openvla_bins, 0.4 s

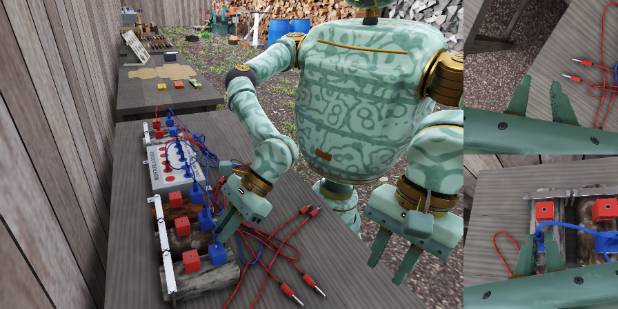R -24 172 583, -57 82 11, -51 -45 74, 12. L 246 178 423, -13 90 41, -63 -39 67, 28. Base. Camera 578, 0 -86 -51

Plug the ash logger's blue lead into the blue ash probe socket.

128 130 129 128 128 128 0 128 128 128 128 128 128 66 128 128 128
